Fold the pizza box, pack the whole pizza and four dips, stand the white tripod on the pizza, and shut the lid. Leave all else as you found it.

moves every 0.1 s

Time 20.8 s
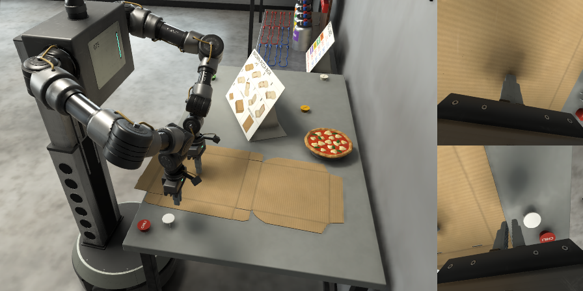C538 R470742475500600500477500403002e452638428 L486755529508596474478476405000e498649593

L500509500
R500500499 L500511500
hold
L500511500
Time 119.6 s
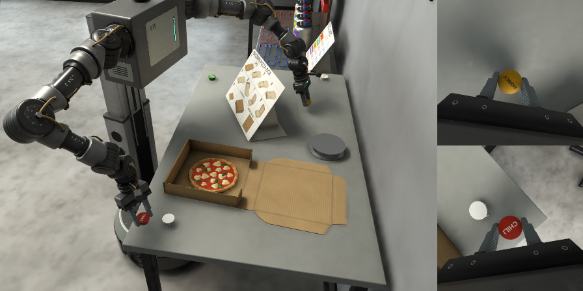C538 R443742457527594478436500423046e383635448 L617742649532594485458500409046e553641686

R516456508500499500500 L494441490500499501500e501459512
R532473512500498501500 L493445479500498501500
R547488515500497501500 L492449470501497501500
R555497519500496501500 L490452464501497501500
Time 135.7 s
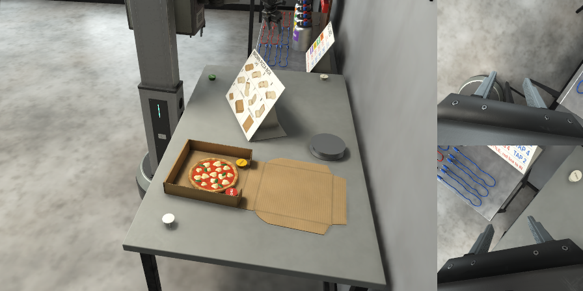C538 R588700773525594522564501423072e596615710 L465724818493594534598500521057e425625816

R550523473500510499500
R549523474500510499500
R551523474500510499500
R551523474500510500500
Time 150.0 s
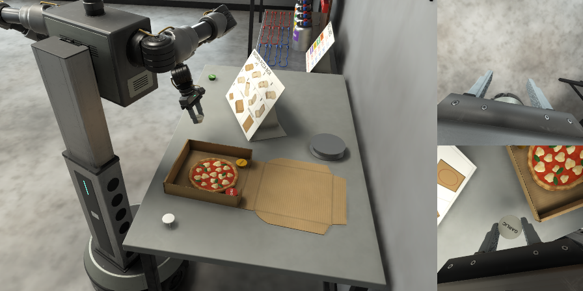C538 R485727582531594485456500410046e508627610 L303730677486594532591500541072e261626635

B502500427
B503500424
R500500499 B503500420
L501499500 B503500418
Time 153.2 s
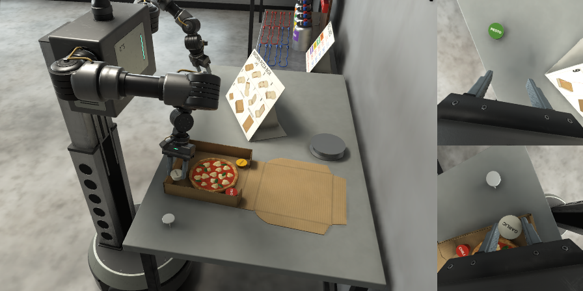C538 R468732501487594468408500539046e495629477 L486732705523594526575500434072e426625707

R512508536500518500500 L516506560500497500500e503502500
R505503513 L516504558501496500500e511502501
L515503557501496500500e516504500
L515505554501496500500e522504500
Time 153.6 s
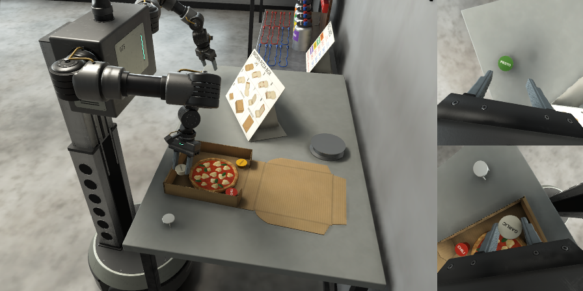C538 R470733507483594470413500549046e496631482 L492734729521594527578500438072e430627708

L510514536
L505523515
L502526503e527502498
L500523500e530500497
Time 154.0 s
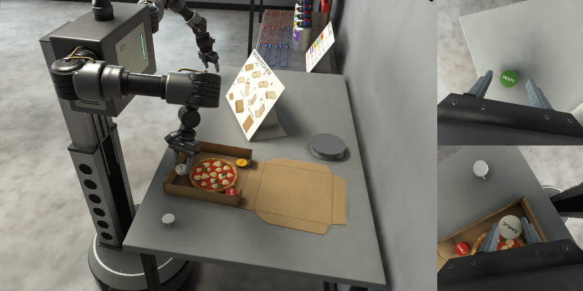C538 R470733507483594470413500549046e496631482 L494743737521594527579500439072e441628707

R499500498 L500514498500500500500
hold
hold
hold
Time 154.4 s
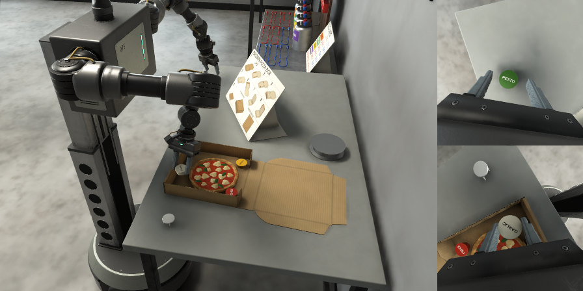C538 R470733507483594470413500549046e496631482 L494746736521594527579500439072e446628707

R500500500
hold
R500501498 L499499498
L499498498
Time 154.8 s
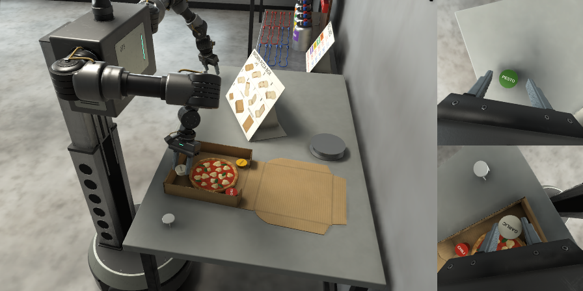C538 R470733506483594470413500549046e496632482 L494745736521594527579500439072e446628707

hold
hold
hold
R501516500501501500500 L500508500
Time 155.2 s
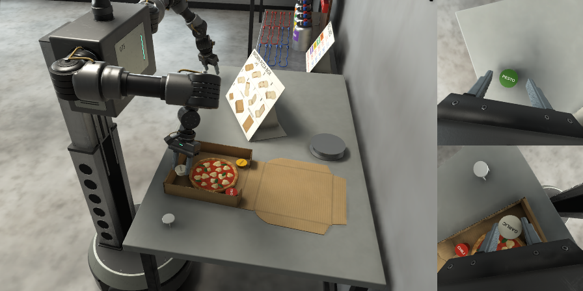C538 R470734506483594470413500549046e496632481 L494745736521594527579500439072e445628707

R502533500 L499515500
R502540499 L499517500e522504496
R502538500 L500516500e523505495
R500530501500500499500 L499514500
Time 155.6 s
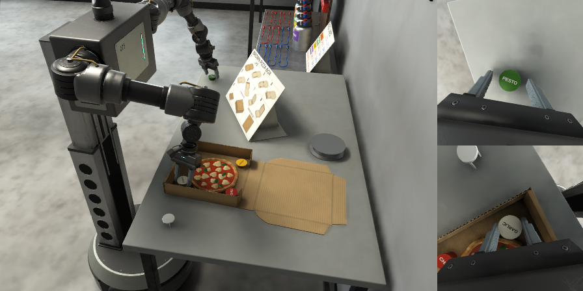C538 R471750506483594471413499549046e494644482 L494753736521594527579500439072e453630705

R499522500 L499511500
R500511500 L499506500
R500504499
hold
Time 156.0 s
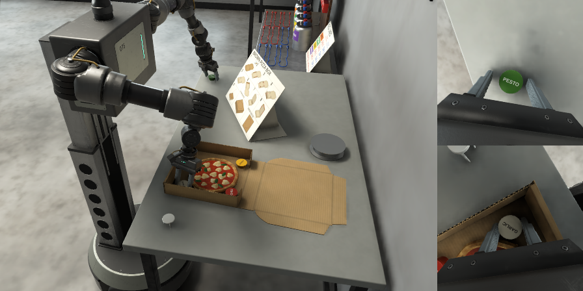C538 R471754506483594470413500549046e493649483 L494755736521594527579500439072e457632704

R499500499500500500511 L501500499500500500496
hold
hold
L500499500500500500496
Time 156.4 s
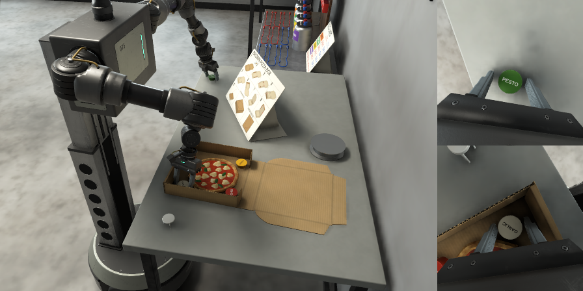C538 R471754506483594470413500549057e493649483 L494755736521594527579500439064e457632704

hold
L500500500500500500496
hold
L500500500500500500496
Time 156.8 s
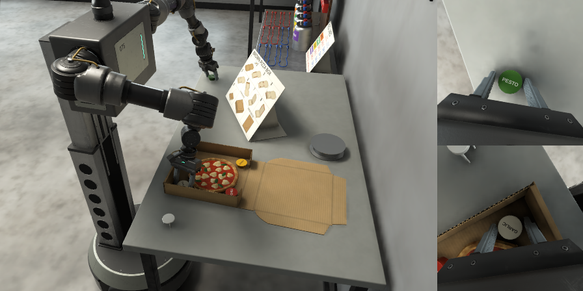C538 R471754506483594470413500549057e493649483 L494755736521594527579500439056e457632704

hold
L499499500500500500496
hold
R500500500 L499499500500500500496
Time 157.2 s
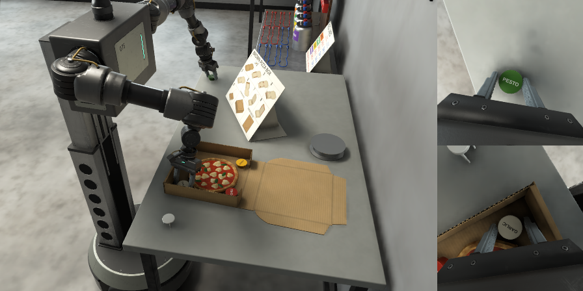C538 R471754506483594470413500549057e493649483 L494755736521594527579500439048e457632704

L500500499
L501500499500500500496
hold
L500500500500500500496
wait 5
L499500500
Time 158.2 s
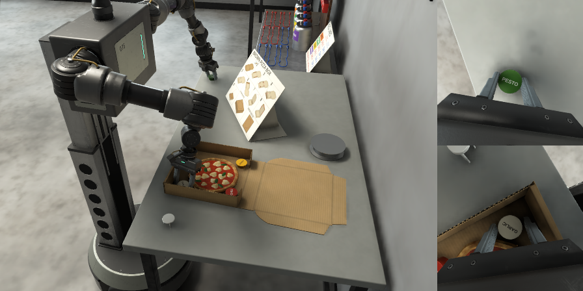C538 R471754506483594470413500549057e493649483 L494755736521594527579500439046e457632704

hold
L500500501
hold
hold
hold
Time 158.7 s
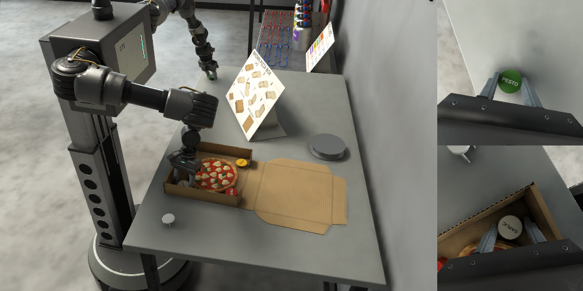C538 R471754506483594470413500549057e493649483 L494755736521594527579500439046e457632704

R500477500e505480498 L500477499e478485507
R500456499500500500515e508462495 L500453497e459471510
R498451494500497500500 L498445493500499500500
R495459486500492500500 L498454482500498499500
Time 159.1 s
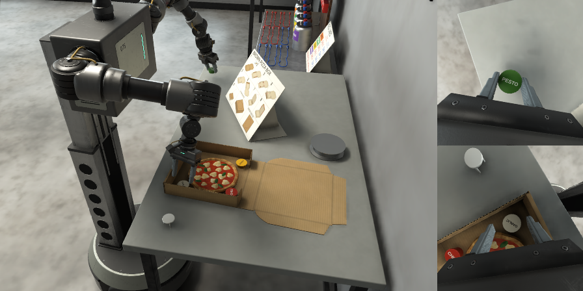C538 R471741506484594470412500548072e495637481 L494740735520594527580500439046e445623707

R494472474500485500500 L499470466500497500500
R494485463500479500500 L499485453500496500500
R492496455500474501500 L498495444500494500500
R490501450499471501500 L496499440500493500500
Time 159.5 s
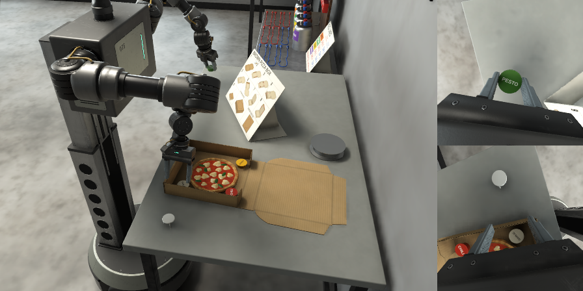C538 R468733492493594467402500521072e495630473 L493732717519594529583500445046e439619707

R489503448499470500500e494504470 L495500439500494501500
R489503447500470500500e490505463 L494501439500494501500
R490503448500470500500e485508456 L496501439499493500500
R490506452500472500500e481510452 L496501439500493500500
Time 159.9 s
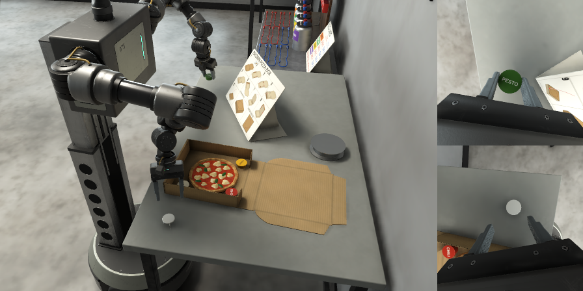C538 R464734470507594467403500478072e491632457 L491732692517594530588500453046e449624706

R494521468500482500500e481521460 L496501439500494501500
R498534486500493500500 L497501440500494501500
R501526496 L497502445500494501500e567532469
L498502450500494501500e573523457
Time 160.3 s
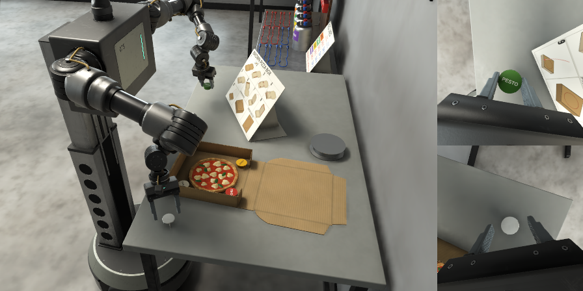C538 R462744461513594469408500462072e485642445 L490732667514594531592500460046e473636697

R500501501 L497502450500494501500e585509440
L497500448501494500500e592501418
L497499444502494500500e588499400
L496499443501494501500e571493389
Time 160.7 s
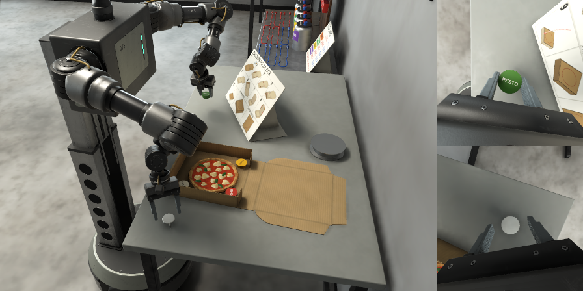C538 R462744461513594469407500462072e484642444 L489733645512594532595499468046e509639666

L495500442501494501500e555490386
L494500443501493501500e534494397
L494500441500493501500e518492405
R500499501 L495500440500493500500e508491415
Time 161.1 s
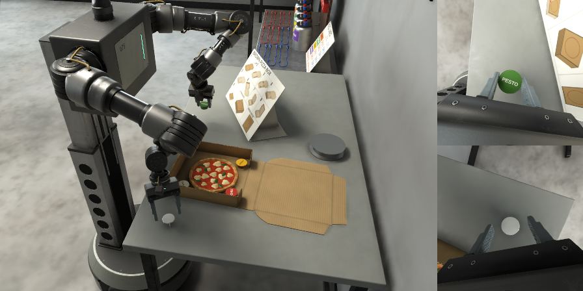C538 R463745461513594469407500462072e484642444 L487733620508594533597500477046e526636622

L496500439500493500500e501491428
L495501439500493501500e495494440
R499500500 L496501439500494501500
L496500440499494500500
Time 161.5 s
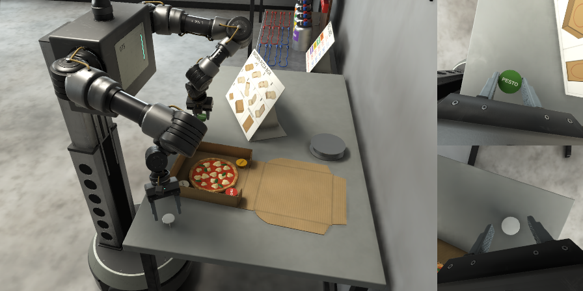C538 R463745461513594469407500462072e484642444 L486733595505594535599500486046e525633595

L496500440499494500500
L495500440500494500500
L495501439500494500500
L496501439499493500500e483497460
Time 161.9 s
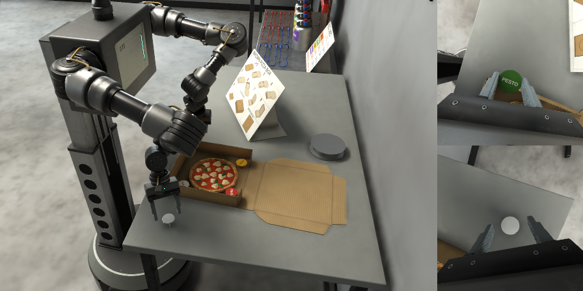C538 R462744461513594469407500462072e484642444 L484733569502594535600500495046e519633577

L496500447499494500500e484499467
L498500468e490500481
L499500491
R501500501
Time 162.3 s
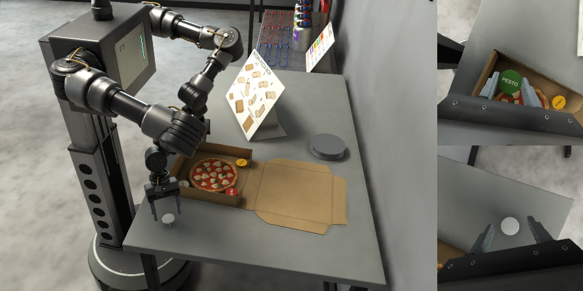C538 R462745461513594469407500462072e484642444 L483733554500594535600500501046e515632567

R501499501
hold
hold
R499500500
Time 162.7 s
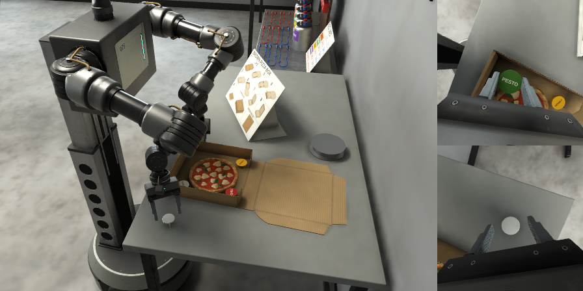C538 R463744461513594469407500462072e484642444 L484733555500594534600500501046e515632568

hold
R499500501
hold
hold
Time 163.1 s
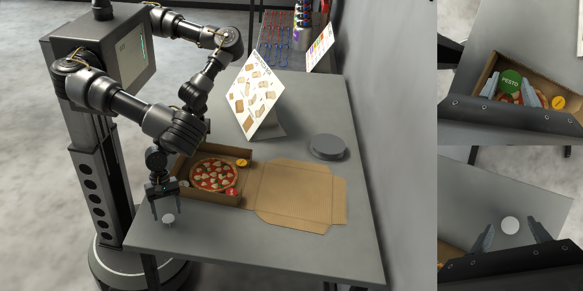C538 R462744461513594469407500462072e484642445 L484733555500594534600500500046e515632568

R501506500 L499517501500499500500
R501513501 L498533503
R501516502499500499500e496518498 L498540503
R502515502e492521495 L500537501
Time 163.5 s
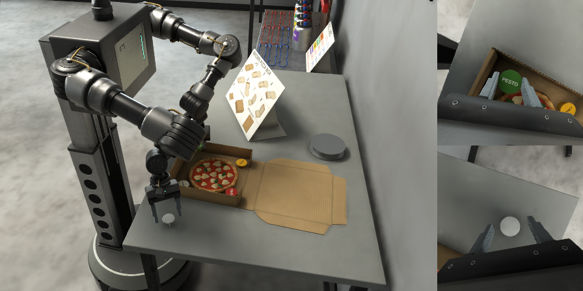C538 R463749462513594468407500462072e483647444 L483744556499594535600500501046e514641567

R501513501 L499531500
R499510500500500500500 L499523500
R499505500 L500511500
L500504500
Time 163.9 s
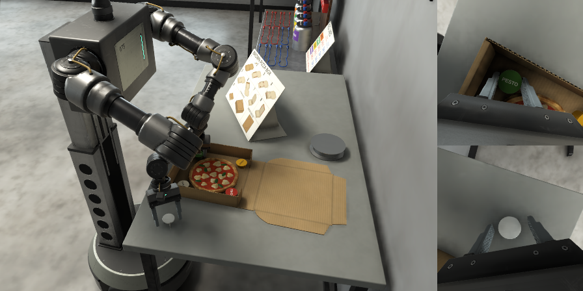C538 R463753462513594468407500462072e481651443 L483754556499594535600500501046e512649567

hold
R500500500500500500497 L500501500500500500511
hold
hold
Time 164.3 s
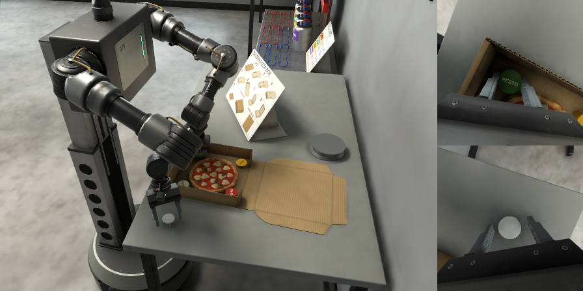C538 R463753462513594468407500462069e481651443 L483754556500594535600500501050e512649567

R500500500500500500497
hold
R500499500500500500497
hold
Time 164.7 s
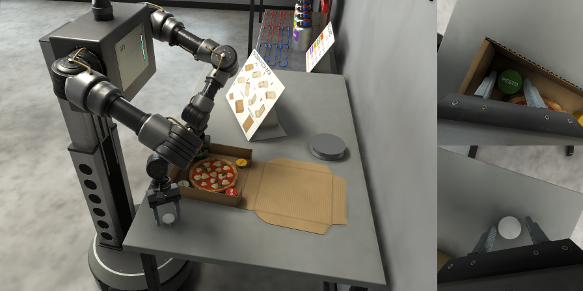C538 R463753462513594468407500462063e481651443 L483754556500594534600500501057e512649567

R500500500500500500497
hold
R500500500500500500497
hold
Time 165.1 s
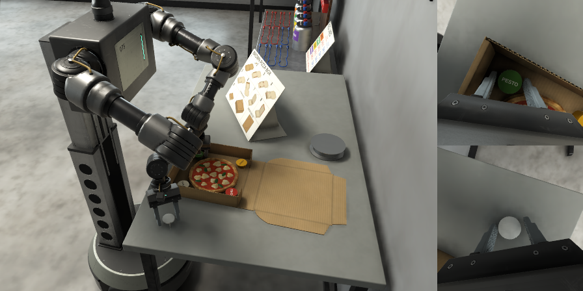C538 R463753462513594468407500462057e481651442 L483754556500594534600500501057e512649567

R500500500500500500497
hold
R500500500500500500497
hold
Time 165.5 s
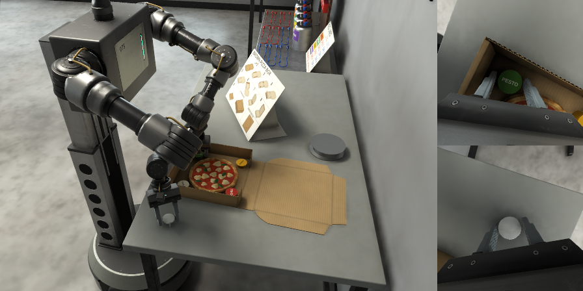C538 R463753462513594468407500462051e481651442 L483754556500594534600500501057e512649567

R500499500500500500497
hold
R500500500500500500497
hold
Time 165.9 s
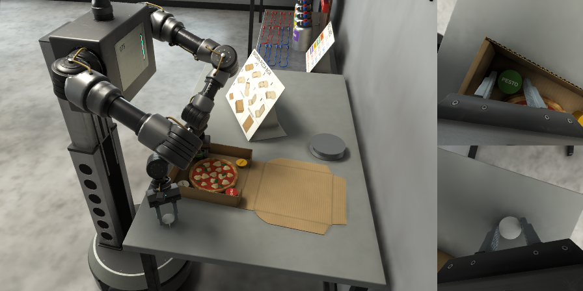C538 R463753462513594468407500462045e481651442 L483754556500594534600500501057e512649567

R500500500500500500497
hold
R500500501500500500497
hold
hold
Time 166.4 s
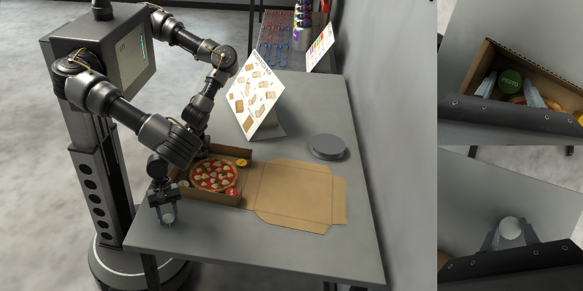C538 R463753462513594468407500462043e481651442 L483754556500594534600500501057e512649567

hold
hold
L500475500e506480501
L501451500500501500497e510459500
L509447500500505500500
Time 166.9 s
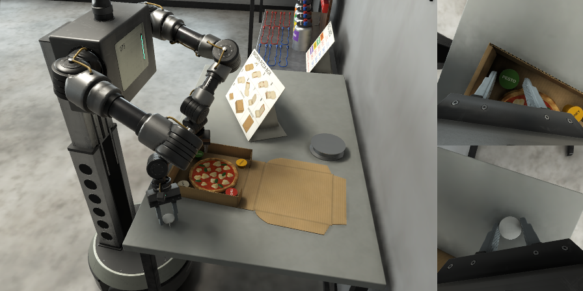C538 R463753462513594468407500462043e481651442 L483745555500594534600500501057e514641567

L518458500501511500500
L533474499502520500497
L545488499502527500500
L553496498502532500497
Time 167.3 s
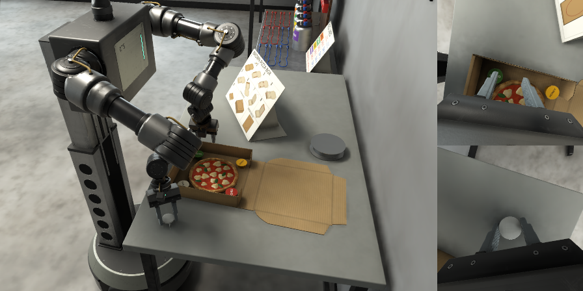C538 R463753462513594468407500462043e481651442 L496732555509594534597500474051e516628568

R501495500 L555499498502533499500e502485503
R500474501 L556500499502534498497
R501453503500499500500 L557500498501535498500e509496516
R506450511500495500500e522453526 L556501498501535498497e514504527
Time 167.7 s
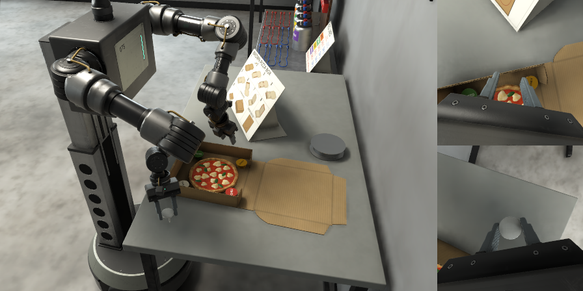C538 R463743462514594469408501462043e484644444 L519732554526592528573500432045e518623572

R513460522499489500500e527456542 L556502499501535498500e515506531
R522476536499482500500e523472549 L557501499500535498497e515508539
R529489548500477501500e515485545 L557500498500534498500e515511546
R532497554500473501500 L556501497500535498497e513517552
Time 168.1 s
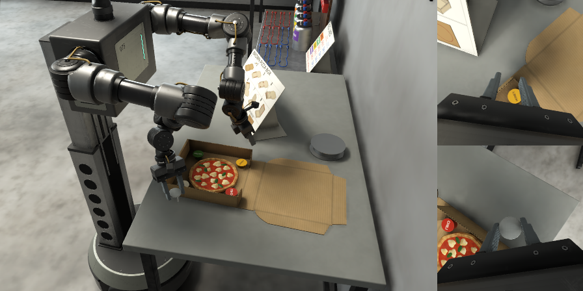C538 R471732476520594472419500441043e493631462 L543733554538592513532501405039e524627588

R533498555500472500500 L556501497500535497500e511516553
R533499555500472500500 L557501498499535497497e507509545
R533499555500472500500 L553501498498532498500e504507537
R534499555500472499500 L533499499499521498497e502506526
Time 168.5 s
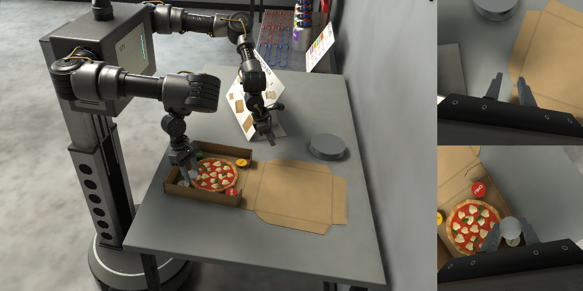C538 R485731499529594482449499414043e495629475 L566733553542590494483501401033e526632605

R534499555501472499500 L513499500
R533499555501472500500e501505508 L501500499499502499497
R531498551501474500500
R520499532501484499500 L499500499499500500497
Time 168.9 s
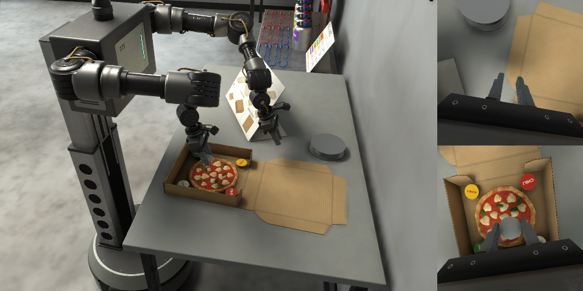C538 R498731522534594495486499401043e496630481 L569733553543590490476501403027e527633608

R508499512501494499500 L499500499
L499500499500500500497
hold
L500499499500500500497
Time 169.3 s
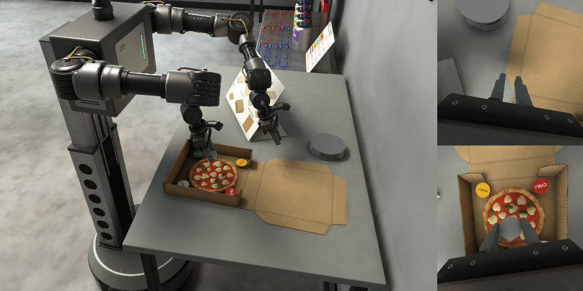C538 R500730525535594497492500400043e496630481 L569733553543590489476500403021e527633608

hold
L500500501500500500497
hold
L500500500500500500497
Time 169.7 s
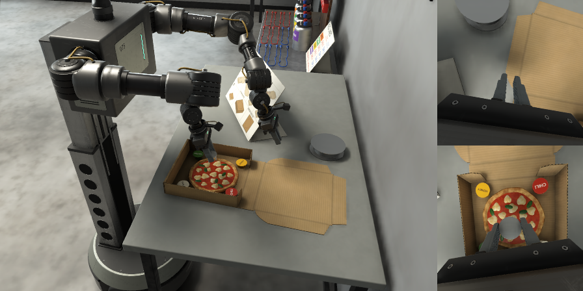C538 R500731525535594497491500400043e496630481 L569733553543590489476500403015e527633608

hold
L500500500500500500497
hold
L500500500500500500497
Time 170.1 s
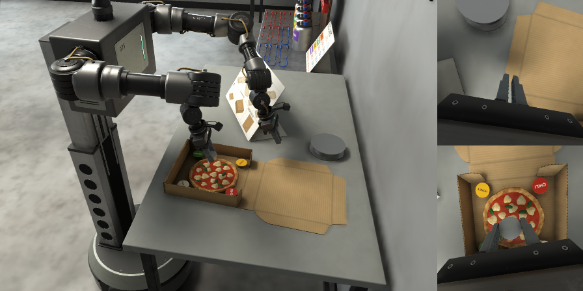C538 R500731525535594497491500400043e496630481 L569733553543590489476500403008e527633608

hold
hold
R501510500
R503525499
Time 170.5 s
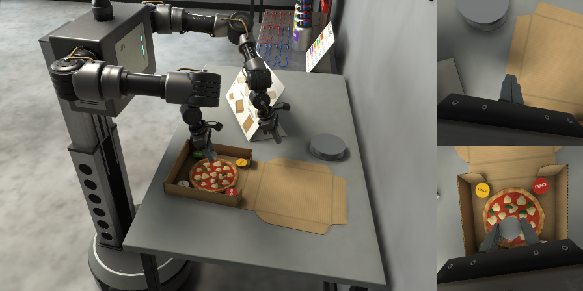C538 R500732525535594497491500400043e496631481 L569733553543590489476500403000e527633608

R504535498
R503536498 L500500500
R501530499e493533492
R499523500500499500514e493529491
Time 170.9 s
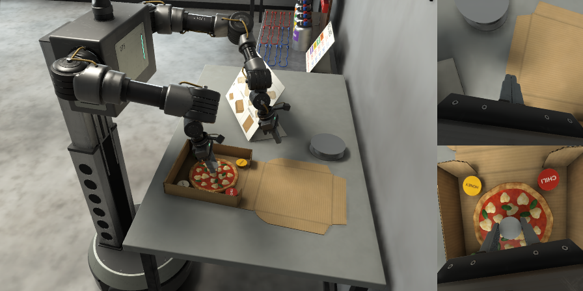C538 R502746525534594497491500400043e494644479 L569733553543590489476500403000e527633608

R499514500
R500506500500500500500
hold
hold
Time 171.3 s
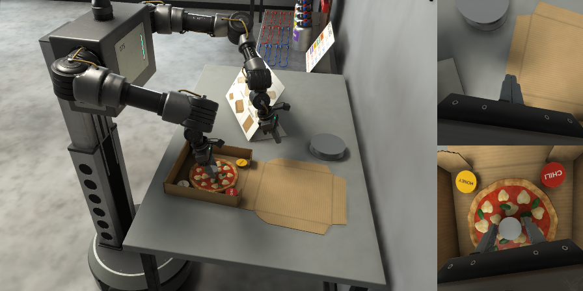C538 R502750525534594497492500400057e492649478 L569733553543590489476500403000e527633608

hold
R500495500500500500497
R500476500
R503457499
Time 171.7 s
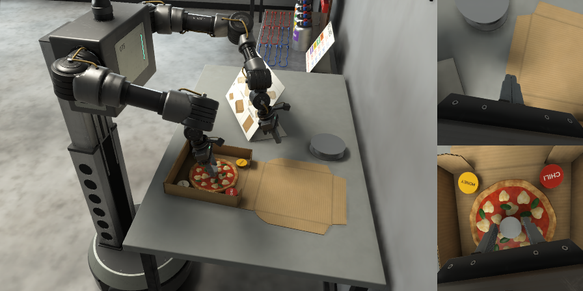C538 R502746525534594497492500400054e493646478 L569733553543590489476500403000e527633608

R514456494500501499497
R527468487500503499500
R540485481499504498497 L500500500
R550496476499504497500e498491481 L500500499
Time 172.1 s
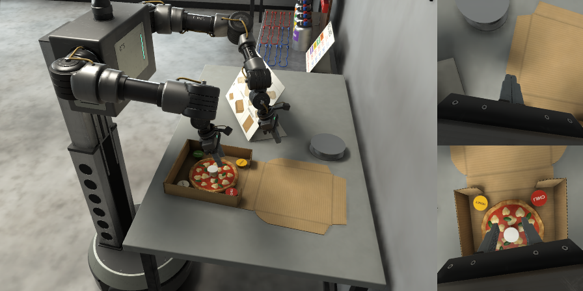C538 R512732520536593496488500401048e494635472 L569733553543590489476500403000e527633608

R554501475500504497497e497495484
R555501475500505497500
R554500475500505497497
R555500475499505496500
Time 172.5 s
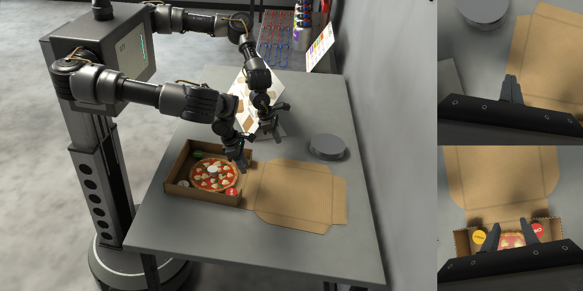C538 R535733510539592493482500402042e493633467 L569733553543590489476500403000e527633608

R556501475499505496497
R551501477500504497500
R532500485500502498497
R512500495500501498500
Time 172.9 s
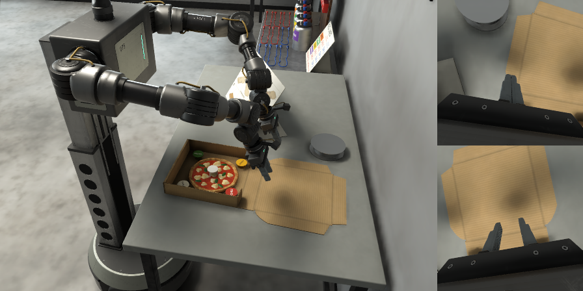C538 R555733501542590490476500403036e493636468 L569733553543590489476500403000e527633608

R501500500500500499497
hold
R500499501500500499497 L500500501
R500500501
